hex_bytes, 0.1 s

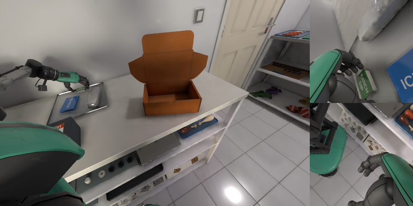R 395 379 -1, 7 88 -47, -67 39 64, 60, tips 15 9 124, 24 85 125, 6 85 125, -9 41 66, -22 39 59. L -495 349 585, -16 91 38, -92 0 -40, 67, tips 15 -6 124, 21 -87 125, 4 -88 125, -13 -88 121, -27 -86 110. Base. Head 32 33. Camera 1275, -5 65 76, 100 8 0

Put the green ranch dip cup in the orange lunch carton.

8008008008008008005F280080080080080080080080080080080080080080080080D8018198008008004D9800800800800800800800800800800800800800800800800800800800800
